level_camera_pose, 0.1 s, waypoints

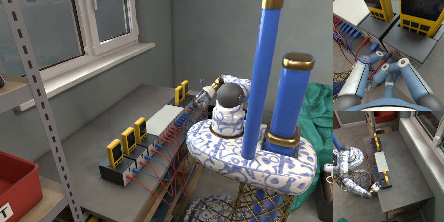R 170 686 1401, -79 53 -31, 11 62 78, 12, tips 0 -7 144, -18 -10 95, -10 10 147. Base. Camera 1501, -2 47 88, 100 4 0
R542672600421553469511562578012t500500500i500500500m500500500 B500500500

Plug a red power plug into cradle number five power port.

R541672601421553469511562578013t500518487m514480488
